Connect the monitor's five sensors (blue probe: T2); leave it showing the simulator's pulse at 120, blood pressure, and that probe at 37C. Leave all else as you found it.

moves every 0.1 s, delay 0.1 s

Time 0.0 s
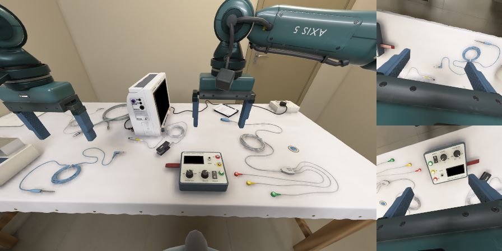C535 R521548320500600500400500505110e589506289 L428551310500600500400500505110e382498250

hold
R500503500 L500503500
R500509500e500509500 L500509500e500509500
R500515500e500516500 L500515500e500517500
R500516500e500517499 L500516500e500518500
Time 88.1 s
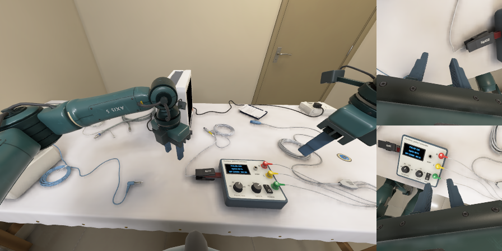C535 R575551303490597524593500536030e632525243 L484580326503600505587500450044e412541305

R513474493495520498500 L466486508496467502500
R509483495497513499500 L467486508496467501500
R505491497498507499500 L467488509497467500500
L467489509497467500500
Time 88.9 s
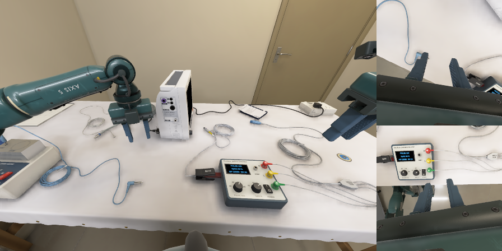C535 R579543301497598519599500514030e631521245 L455571334501600499589500546044e395533294

L466499512501467501500
L466501512502467502500
L465503513502466502500
L465505513502467502500
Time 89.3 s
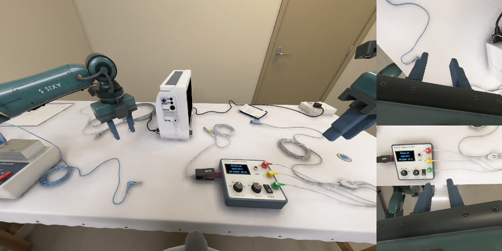C535 R579543301497598519599500514030e631521245 L438571339499600501550500586044e389533289

L465506513501467503500
L466506512501467504500
L466506512501467504500
L465506512501467504500
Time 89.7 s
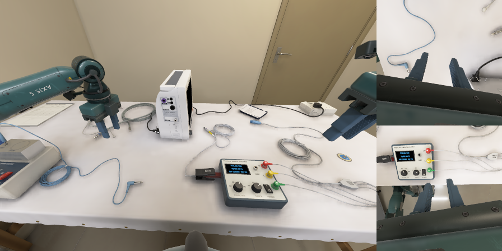C535 R579543301497598519599500514030e631521245 L425574344494600500509500600044e386534286

L465506511500467504500
L466506511500467504500e500498500
L467506511499469504500e502497502
L469505510499471504500
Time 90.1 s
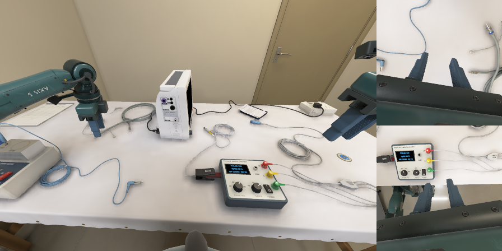C535 R579543301497598519599500514030e631521245 L411576349489599495461500592044e386534285

L475505508499476503500
L484503505499484502500
L491501503500491501500
L497500501500496500500
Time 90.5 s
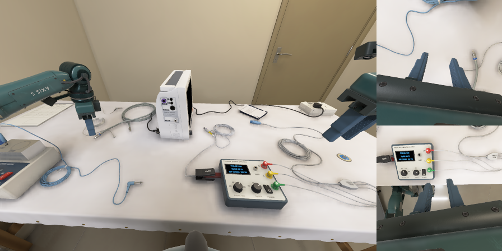C535 R579543301497598519599500514030e631521245 L403578351488599490438500578044e387535287

L499500500
hold
hold
B504502500
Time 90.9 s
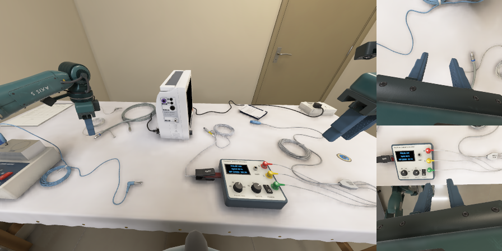C535 R579543301497598519599500514030e631521245 L402578351488599490437500578044e387535287

B514507500
B528514500
L499502502500500500500 B541519499
B548523499
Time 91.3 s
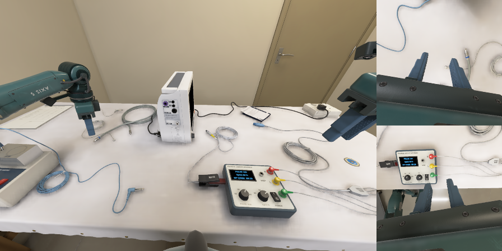C535 R579543301497598519599500514030e631522245 L402578351488599490437500578044e387535287

B548523499
B543521500
B532515500
B518509500
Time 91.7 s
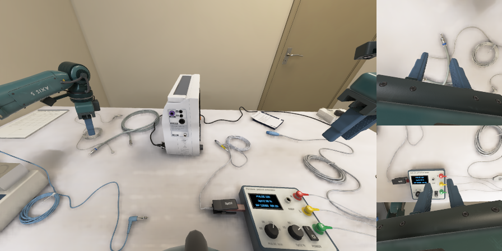C535 R579543301497598519599500514030e631521243 L402578351488599490437500578044e387535285

hold
hold
hold
hold
